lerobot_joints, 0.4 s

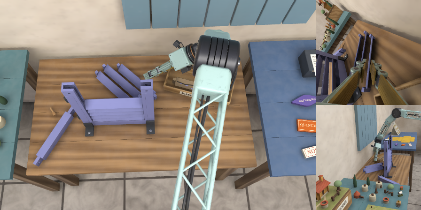R joints 25 77 70 53 68 97, 901 -122 76, 6 79 -61, 40 -58 -71, 16. Torso joints 209. Camera 215 -14 1428, 36 -8 -93, -22 -98 0
{"j1.pos": 24.5, "j2.pos": 77.3, "j3.pos": 70.2, "j4.pos": 53.1, "j5.pos": 68.2, "j6.pos": 96.6, "grip.pos": 9, "t1.pos": 209.2}

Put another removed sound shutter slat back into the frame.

{"j1.pos": 22.7, "j2.pos": 79.0, "j3.pos": 70.4, "j4.pos": 55.0, "j5.pos": 66.2, "j6.pos": 95.6, "grip.pos": 9, "t1.pos": 209.1}
